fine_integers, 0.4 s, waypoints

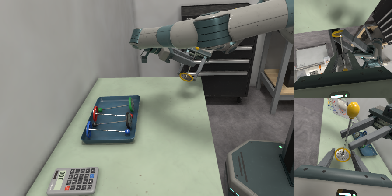R 547 138 115, 34 77 -54, 93 -19 31, 66. L 532 144 186, -79 -34 -51, 31 -94 15, 40. Camera 508 1147 609, 20 -83 -52, -98 -19 -7
54746,13828,11461,-17841,-17237,-12474,6639,53207,14428,18640,24920,2896,-13736,3967

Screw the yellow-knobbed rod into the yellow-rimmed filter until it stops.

55450,13987,11315,-18456,-17677,-11637,5644,53822,14923,19144,24815,3449,-12517,3967
